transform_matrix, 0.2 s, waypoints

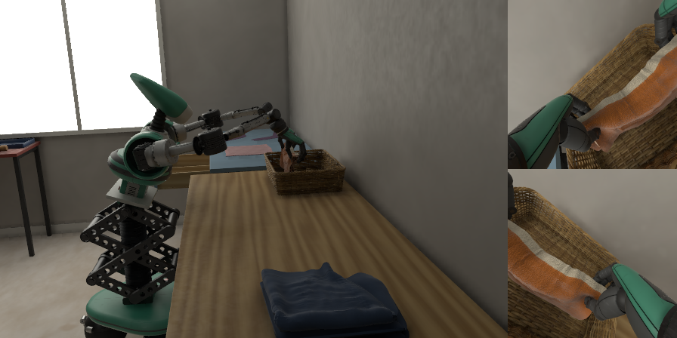R 725 -89 918, -4 -2 -100, 100 2 -4, 9, tips 17 39 123, 22 63 126, 4 64 126, -13 58 122, -28 58 109. L 717 131 920, -4 1 -100, -100 7 4, 8, tips 18 -40 122, 22 -64 126, 4 -62 126, -13 -59 123, -27 -58 109. Base. Camera 439 -2140 1393, 5 97 -24, 100 -6 -4
right matrix: -0.024 0.999 -0.041 0.725 1.000 0.024 -0.015 -0.089 -0.014 -0.041 -0.999 0.918; gripper: 0.009; thumb: 0.017 0.039 0.123; index: 0.022 0.063 0.126; middle: 0.004 0.064 0.126; ring: -0.013 0.058 0.122; little: -0.028 0.058 0.109
left matrix: -0.067 -0.997 -0.039 0.717 -0.998 0.067 0.009 0.131 -0.007 0.039 -0.999 0.920; gripper: 0.008; thumb: 0.018 -0.040 0.122; index: 0.022 -0.064 0.126; middle: 0.004 -0.062 0.126; ring: -0.013 -0.059 0.123; little: -0.027 -0.058 0.109
base: 0.000 0.000 0.000

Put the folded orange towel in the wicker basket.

right matrix: -0.026 0.999 -0.039 0.725 1.000 0.025 -0.014 -0.089 -0.013 -0.039 -0.999 0.898; gripper: 0.000; thumb: 0.019 0.067 0.109; index: 0.020 0.044 0.119; middle: 0.004 0.053 0.121; ring: -0.013 0.057 0.122
left matrix: -0.067 -0.997 -0.038 0.717 -0.998 0.067 0.009 0.131 -0.007 0.039 -0.999 0.899; gripper: 0.000; thumb: 0.019 -0.065 0.110; index: 0.020 -0.044 0.118; middle: 0.005 -0.053 0.121; ring: -0.013 -0.056 0.122
